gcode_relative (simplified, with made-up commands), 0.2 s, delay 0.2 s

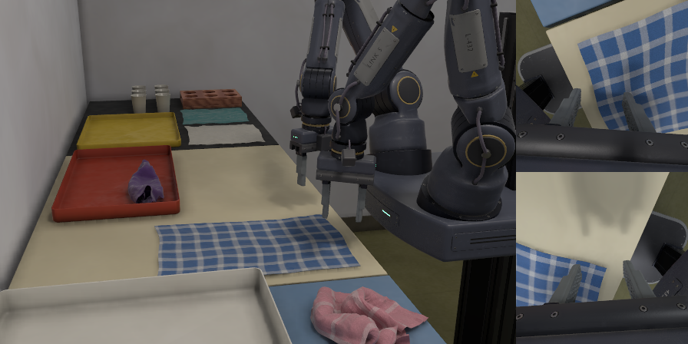R 296 -103 85, 3 1 -100, -93 -37 -3, 56. L 299 118 85, 3 -2 -100, 91 -41 3, 56. Base. Camera 678 1150 528, -19 -93 -31, -98 20 0

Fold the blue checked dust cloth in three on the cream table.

M100 (base) 0.0 13.0 0.0
